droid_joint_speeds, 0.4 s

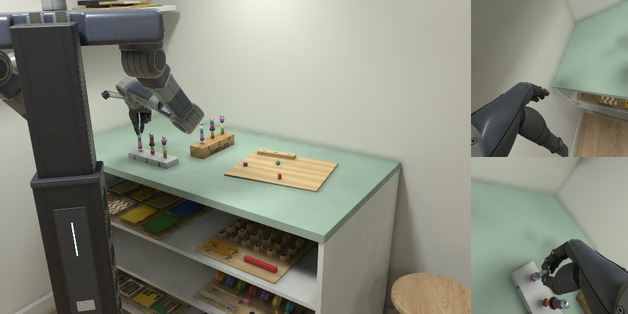R joints 31 43 -69 85 10 -79 56, 574 -150 121, 0 1 -100, 96 -28 0, 6, tips 15 35 124, 25 56 125, 6 57 125, -10 43 56, -22 42 51. L joints -44 40 52 112 -24 -98 -24, 495 182 246, 0 0 -100, -100 0 0, 96, tips 15 12 123, 21 -106 124, 4 -106 125, -13 -107 122, -28 -104 102. Torso joints 662. Base. Camera -1255 -245 683, 92 -15 -36, -17 -98 -2

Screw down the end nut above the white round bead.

[-0.83, 0.20, 0.49, -0.68, -0.30, -0.94, 1.52, 1.00, -0.003, -0.023, 0.007, 0.003, 0.011, 0.003, 0.001, 0.010, 0.004, 0.000, 0.000, 0.000, 0.000, 0.000, 0.000, 0.00, 0.01, -0.01, 0.00, -0.01, -0.01, 0.00, 0.00, 0.000, 0.000, 0.000, 0.000, 0.000, 0.000, 0.000, 0.000, 0.000, 0.000, 0.000, 0.000, 0.000, 0.000, 0.000, -0.003, 0.000, 0.000, 0.000]
